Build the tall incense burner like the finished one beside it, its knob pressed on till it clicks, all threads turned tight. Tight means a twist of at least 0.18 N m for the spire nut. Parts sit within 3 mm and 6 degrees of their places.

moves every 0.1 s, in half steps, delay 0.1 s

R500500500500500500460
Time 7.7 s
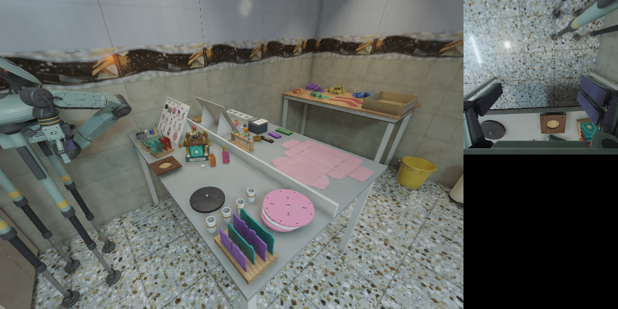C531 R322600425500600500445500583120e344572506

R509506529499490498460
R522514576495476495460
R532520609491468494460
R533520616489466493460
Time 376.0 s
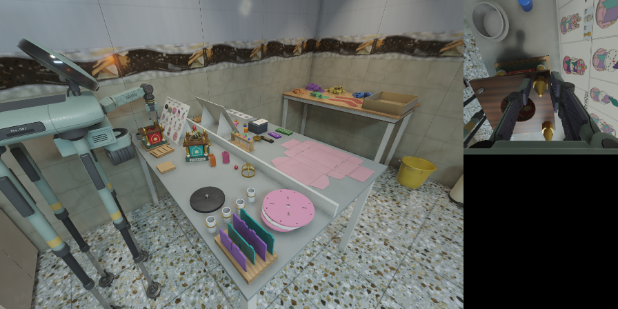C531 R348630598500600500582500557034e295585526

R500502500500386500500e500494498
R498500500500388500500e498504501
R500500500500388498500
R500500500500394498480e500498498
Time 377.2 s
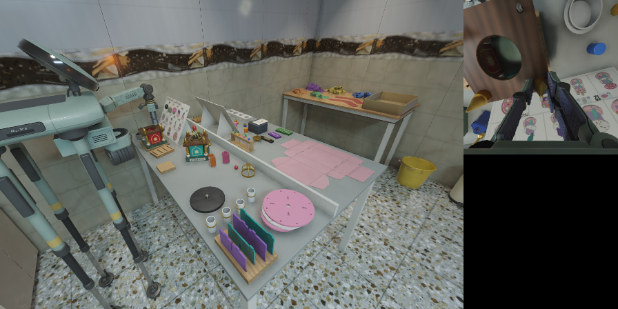C531 R347630598500600500462500592023e295584526

R500500500500548500500
R500500500500590500500
R500500500500608500500e495530511
R500500500500610500500
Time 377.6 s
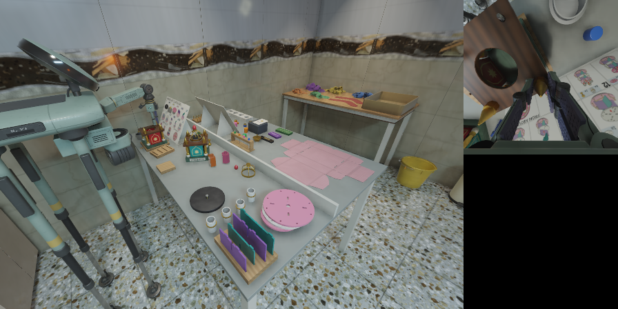C531 R347630598500600500496500600023e294587527

R500500500500612500500
R500500498500614500500
R500500498500614500500e499508504
R500500498500614500500e500498500
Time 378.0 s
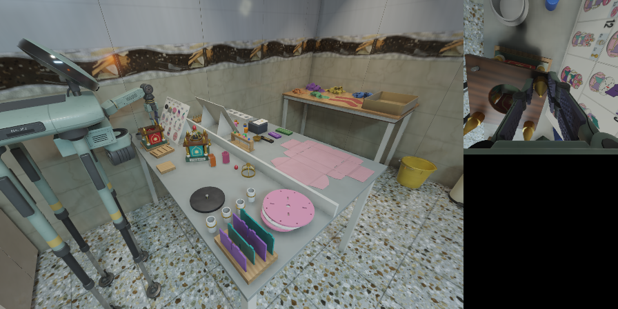C531 R347630598500600500571500570023e294592529

R500500498500614500500
R500500498500612500500
R500500498500612500500e499492496
R500500498500612500500
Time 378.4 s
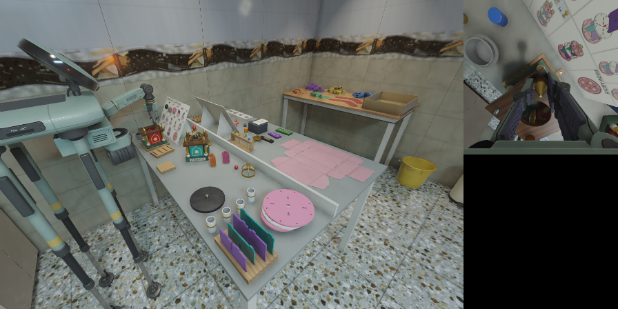C531 R348630598500600500600500492023e294594530

R500500498500614500500
R500500498500612500500e499500498
R500500500500614500500e500488494
R500500500500612500500
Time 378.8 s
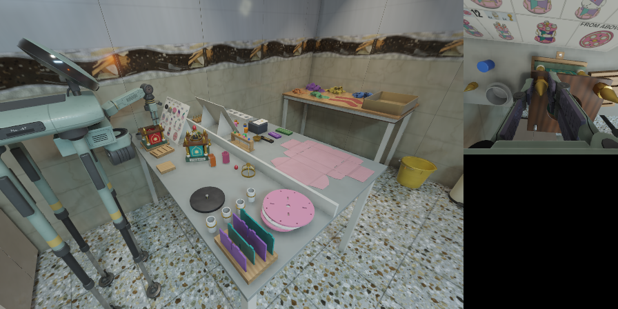C531 R348630598500600500560500420023e294593529

R500500500500614500500e500500500
R500500500500614500500e499492496
R500500500500612500500
R500502500500614500500
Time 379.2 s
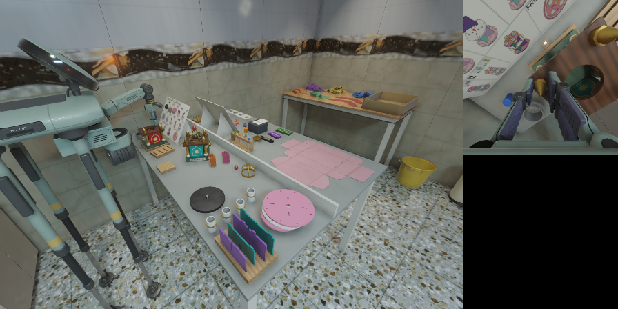C531 R348630598500600500481500402023e294592529

R500502500500612500500e499494496
R500502500500612500500
R500502500500612500500
R500502500500612500500e499500498
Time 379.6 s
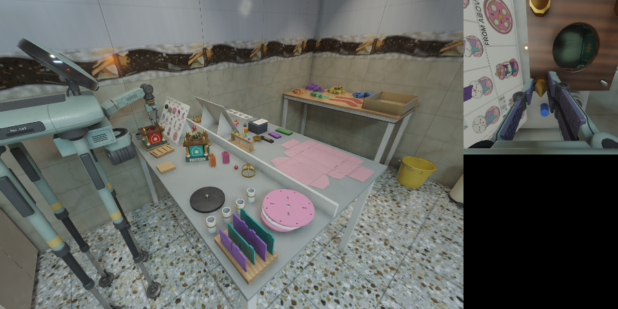C531 R348630598500600500413500450023e294592529

R500502500500614500500e500488494
R500502500500606500500
R500502500500566500500
R500502500500522500500
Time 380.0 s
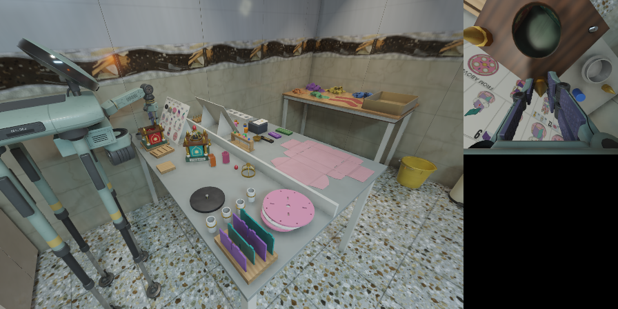C531 R347630598500600500405500530023e294592529

hold
hold
R500502500500500500510
hold
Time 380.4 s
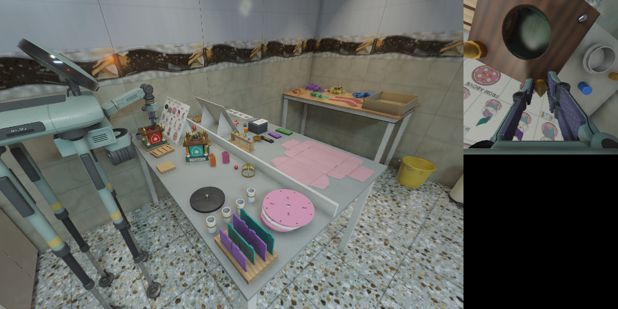C531 R347630598500600500408500539023e294593529

hold
hold
R500498500500492500500
R500498500500452500500
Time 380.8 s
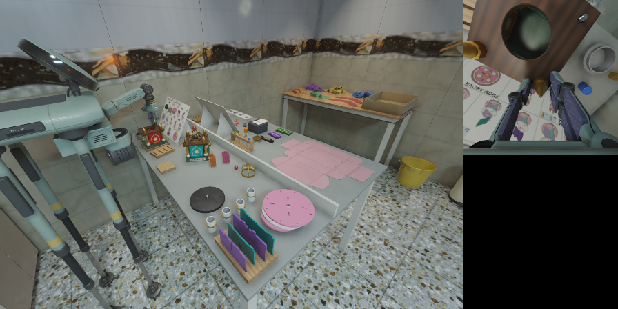C531 R347631598500600500408500539034e294593529

R500500500500410500500
R500500500500390500500
R500500500500388500500
R500498500500384500500e503470488
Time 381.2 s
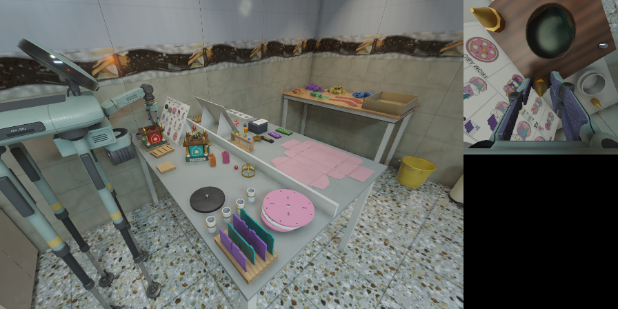C531 R348631598500600500401500485034e294590528

R500498500502384500500
R500500500500386500500e502484492
R500500500500388498500e498504500
R500500500500384500500
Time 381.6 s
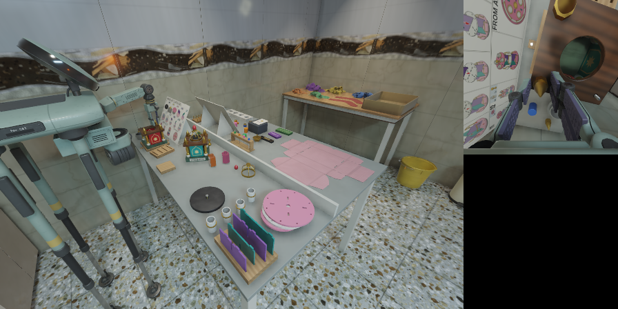C531 R348630598500600500447500415034e295585526

R498500500500384500500e498504501
R500500500500384500500
R500502500500386500500e501492496
R500500500500388500500e500504502
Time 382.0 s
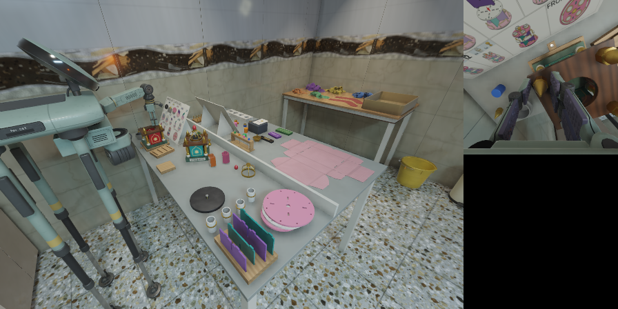C531 R348630598500600500530500405034e295585526

R500500500500386500500
R500500500500384500500e500500500
R500498500500384500500e500506502
R500500500500384500500
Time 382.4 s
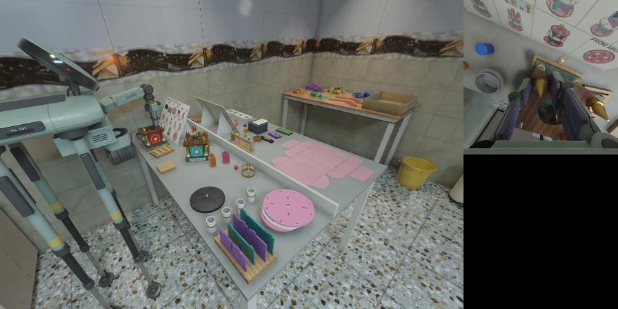C531 R347630598500600500587500450034e295585526

R500500500500386500500e500504502
R500500500500386500500
R500502500500384500500e500498500
R500500500500386500500e498506501
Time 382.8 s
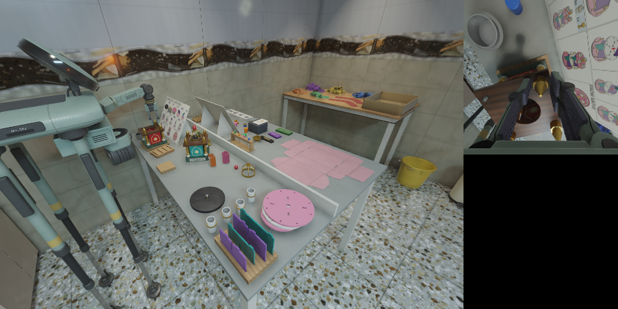C531 R348630598500600500590500543034e295585526

R500500500500394500480
R500500500500432500500
R500498500500478500500
R500500500500496500500
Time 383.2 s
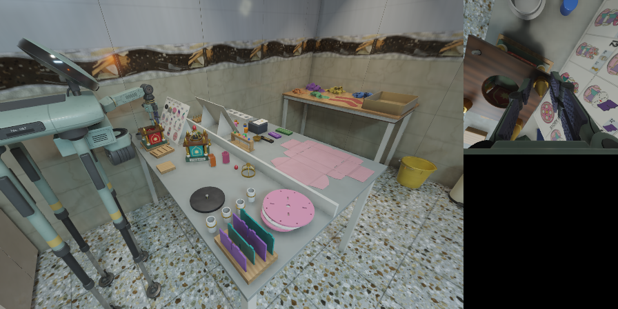C531 R348630598500600500541500591030e295584526

hold
hold
hold
hold
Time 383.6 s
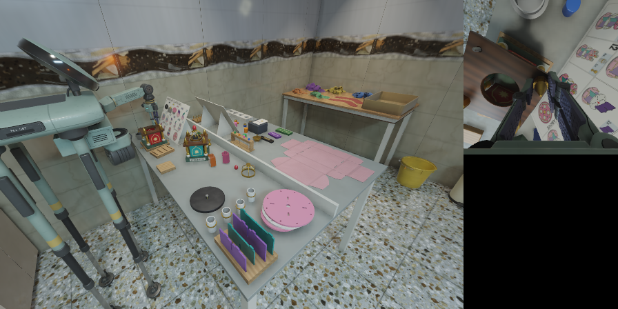C531 R348630598500600500539500592024e295584526

R500500500500508500500
R500500500500546500500
R500500500500586500500
R500500500500606500500
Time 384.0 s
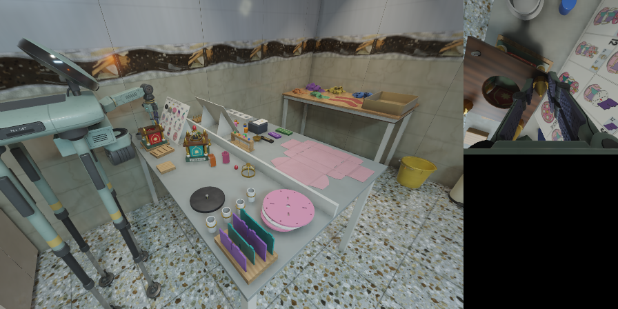C531 R348630598500600500551500586023e295585526

R500500500500610500500
R500500500500610500500
R500500500500610500500
R500500500500610500500
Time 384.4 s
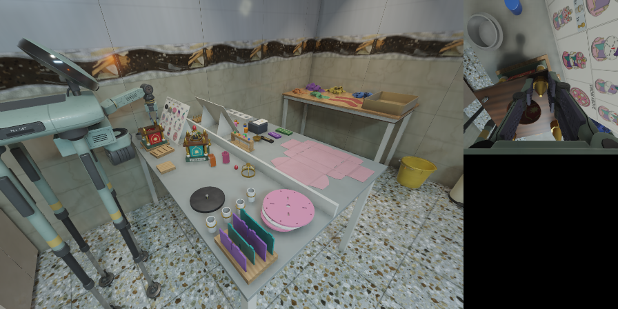C531 R348630598500600500597500522023e294590528

R500500500500610500500e501502502
R500500500500610500500
R500500500500610500500
R500500500500608500500e500506502
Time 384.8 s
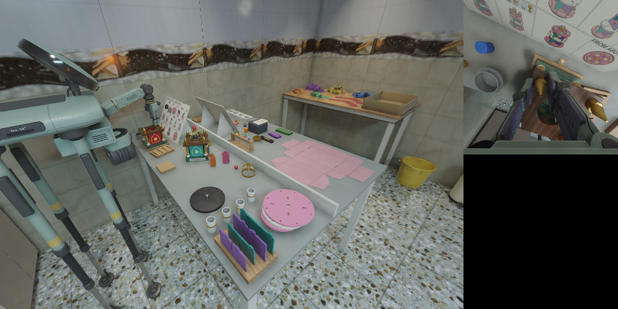C531 R347630598500600500588500452023e294592529

R500500500500608500500e500488494
R500500500500608500500
R500500500500608500500
R500500500500610500500e500494498
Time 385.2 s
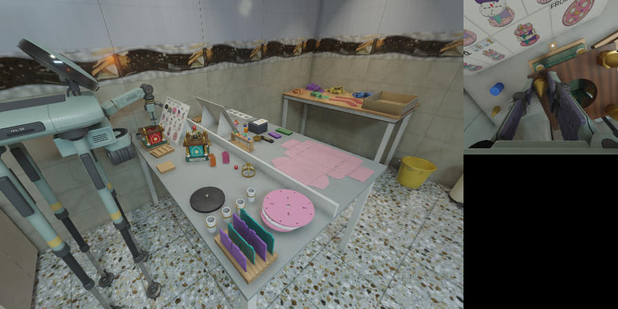C531 R347630598500600500515500401023e294592529

R500500500500606500500
R500500500500592500500e498504500
R500500500500576500500
R500500498500554500500
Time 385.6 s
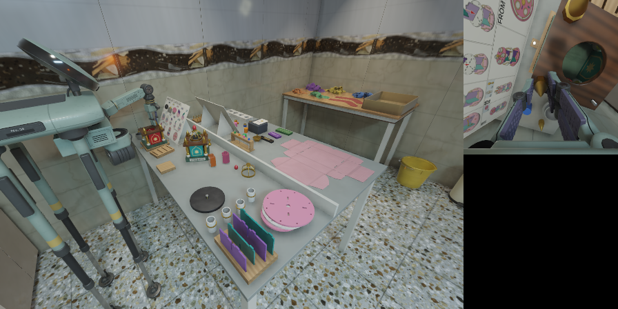C531 R347630598500600500442500419023e294593529

R500500498500540500500
R500500498500530500500e499496498
R500500500500522500500
R500500500500514500500e499492496
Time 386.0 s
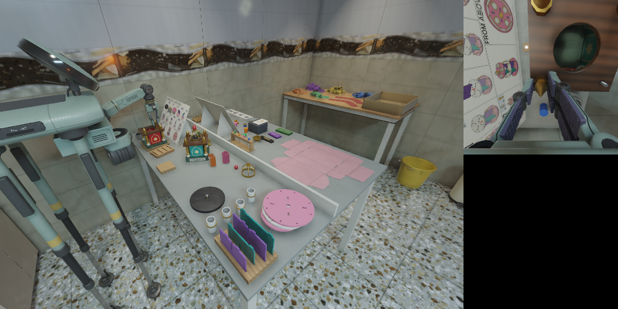C531 R347630598500600500419500441023e294593530

hold
hold
R500500498500502500515
hold
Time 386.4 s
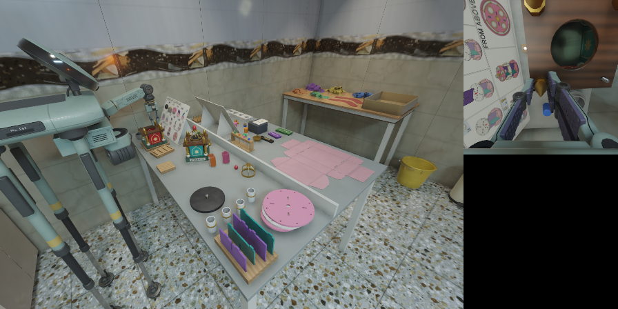C531 R347630598500600500416500445023e294592529

R500500500
hold
R500494500
R498454501
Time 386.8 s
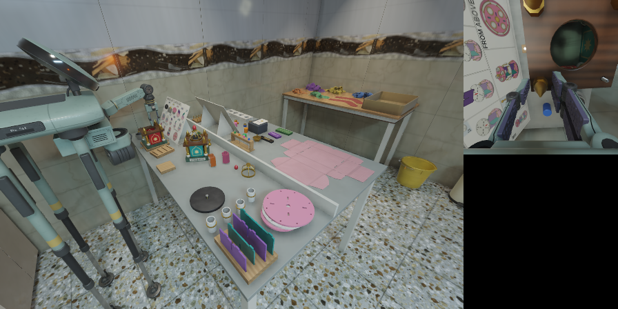C531 R347631598500600500416500446039e294592529

R493416504500498500500
R474426514501492502500
R452460527501484502500
R427500544501478504500
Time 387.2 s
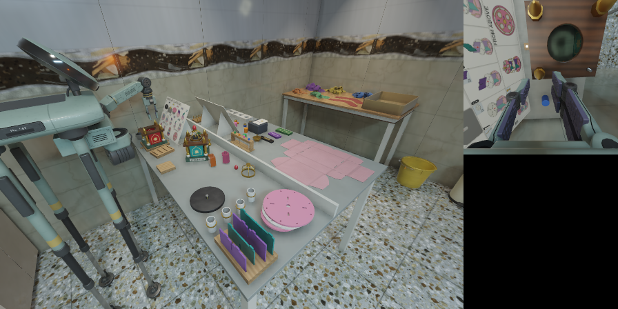C531 R345618599499600501417500444039e297586529

R413526550503474505500
R404538554505470505500
R401540556505470505500
R401542558506470508500
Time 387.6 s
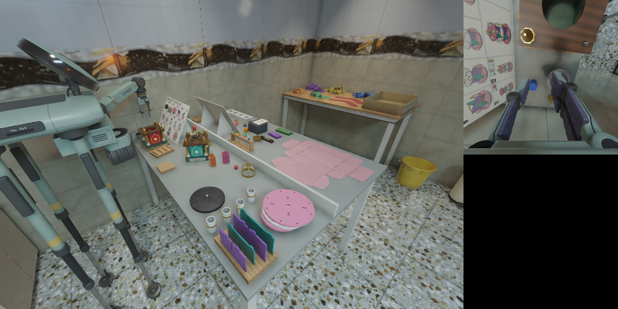C531 R328621610496600501429499429039e297588529

R405542557506470508500
R406544555507470506500
R408548553507472506500
R427560544505478505500
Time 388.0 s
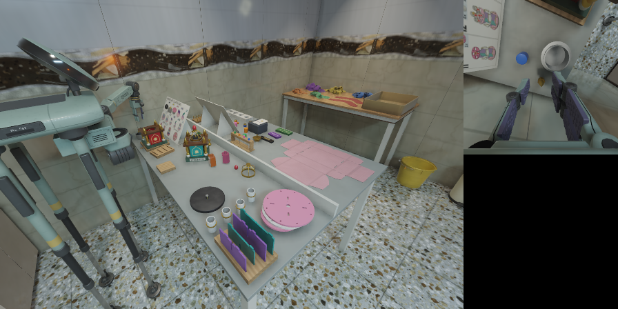C531 R307630622492600503447499415039e299592533

R449568529505486503500
R473560516503492503500
R490546506
R500524502
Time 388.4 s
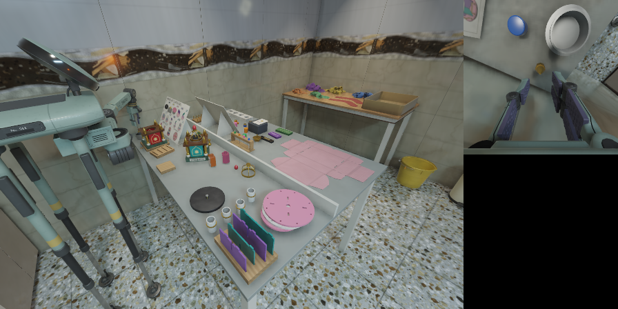C531 R295643628490599504457500410039e301599537

hold
hold
hold
R502530500
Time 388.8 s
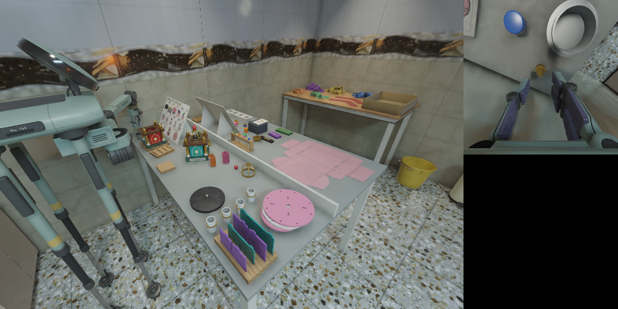C531 R295646629489599505458500409039e300600536

R500560500
R500568500
R502554500
R500536500502500500500
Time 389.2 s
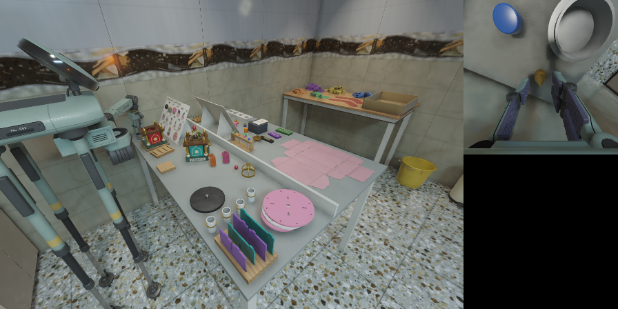C531 R295656629489599505458500409039e297605536

R500522500502500500475
R500510500
R500506500
hold
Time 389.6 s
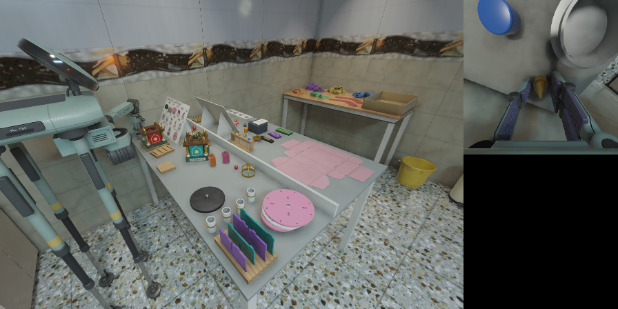C531 R295661629489599506458500409032e296607535

hold
hold
hold
hold
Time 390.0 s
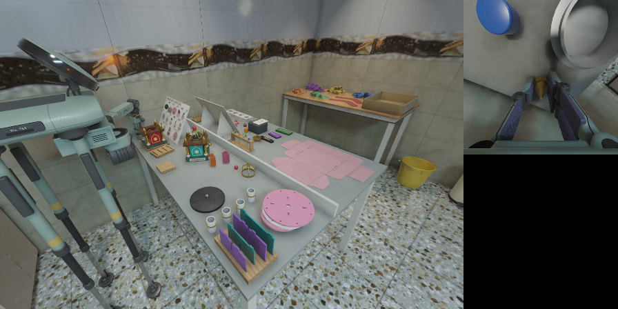C531 R295661629489599506458501409024e296608535

R500502498
hold
hold
hold
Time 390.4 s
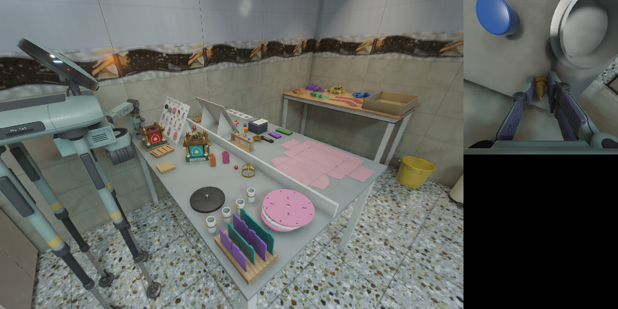C531 R295661628489599506458501409023e295608535

R500456500
R500410500
R503386497500498500500
R510400486500494500500
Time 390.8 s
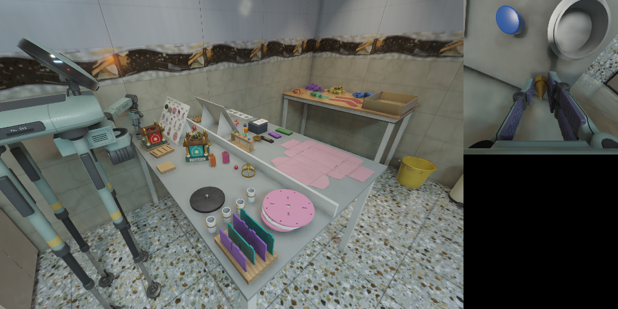C531 R295649628489599506458501409023e297603535

R523420467500484500500
R536438445498472500500
R547456427499462498500
R555466415499456498500
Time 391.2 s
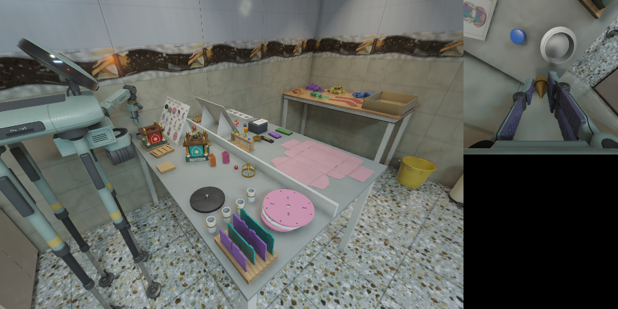C531 R300634621488599505468501405023e296593531

R558472409499454498500
R558474409499454498500
R560472408498454500500
R560472410498454500500e480484464
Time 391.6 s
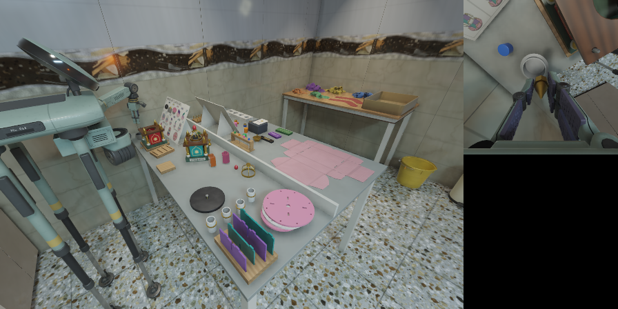C531 R313627600488599501505502400023e287587520

R556480415498458500500e482500475
R545492429498464500500e484506482
R531502452498474500500
R518508476499486498500
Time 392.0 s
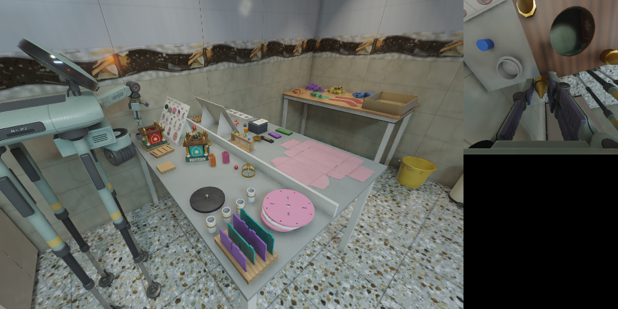C531 R323623585487599498531502405023e283585513

R509508490
R503504497500498500500
hold
hold
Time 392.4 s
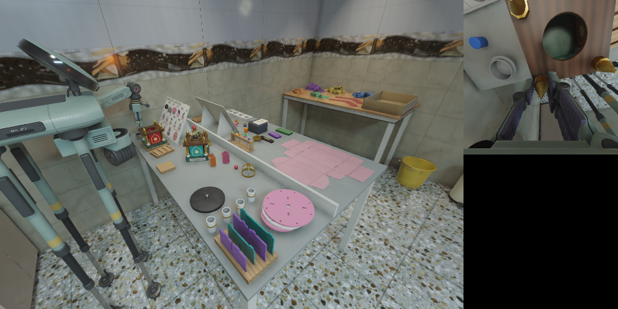C531 R326624581488599497537501407023e282586512

R500510502
R500520502
R500522500
R500516500
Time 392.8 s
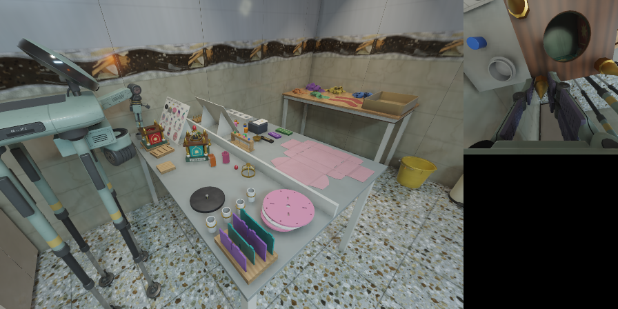C531 R326627582488599497537501407023e281587512

R500510500
R500506500
hold
hold
hold
R500500500
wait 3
R500500500500500500510
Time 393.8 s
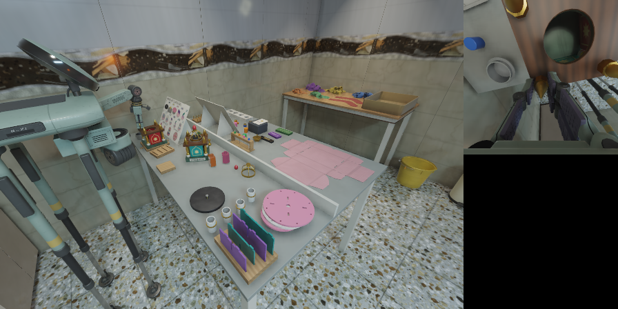C531 R326629582488599497537501407023e281588512

hold
hold
hold
hold
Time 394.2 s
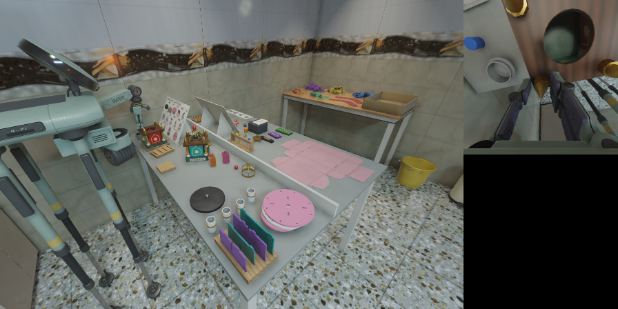C531 R326629582488599497537501407034e281588512

R498502500501500494500
R499504498504500484500
R497504497504500483500
R497502497503498486500
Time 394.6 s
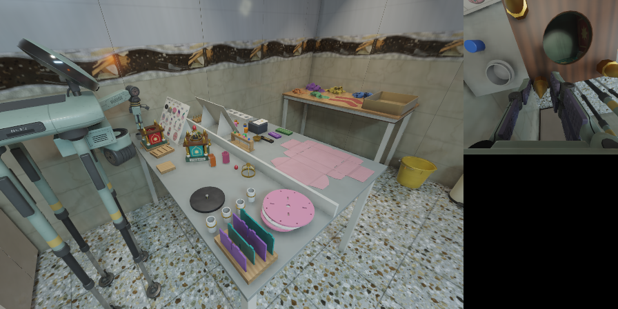C531 R325629581495600498537500407034e279590511

R500500500502472492500
R500500500501432496500
R500502500500406500500
R500500500500396500500
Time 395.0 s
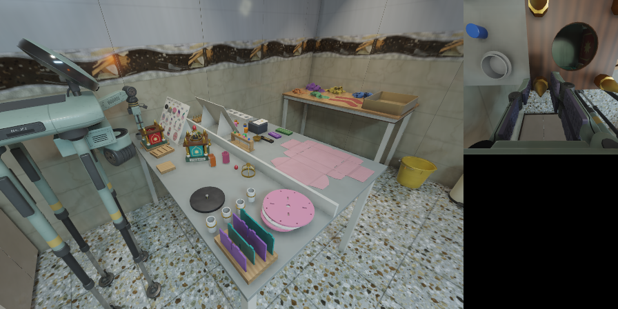C531 R325630581500600500565500424034e277591508

R500500500500394500500e502484492
R498500500500396500500e500498498
R500500500500392500500e500502500
R500500500500394500500e500502502
